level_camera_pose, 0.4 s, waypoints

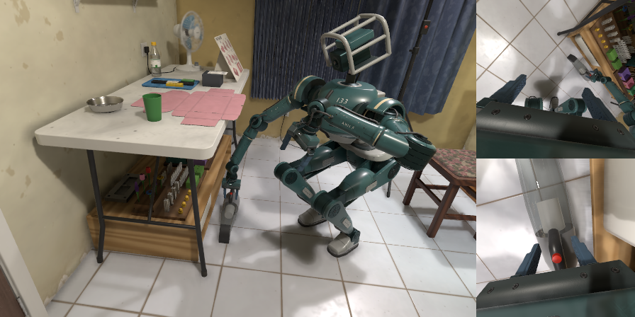R -8 1019 1420, -1 100 0, -99 -1 12, 60. L 214 466 908, -27 95 16, -41 -26 87, 110. Base. Camera 1153, 2 47 88, 100 -4 0
R498755605499600500401499512060 L554617477473595516459474587110 B500500500

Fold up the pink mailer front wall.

R502740604
